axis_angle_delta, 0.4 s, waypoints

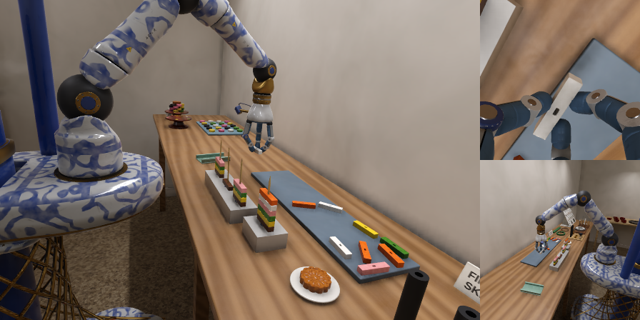R 546 119 129, 0 0 -100, 100 8 0, 19, tips 0 -17 147, 15 9 146, -15 10 146. Base. Camera 168 -730 383, 34 89 -31, 94 -33 7

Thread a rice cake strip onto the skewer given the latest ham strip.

position: -8.9 -0.8 5.8; rotation: -0.04 0.37 -0.93 4.2; gripper: 0.4; thumb: 0.0 0.3 -0.2; index: -0.2 -0.3 -0.1; middle: 0.2 -0.2 -0.1
base: 0.0 0.0 0.0
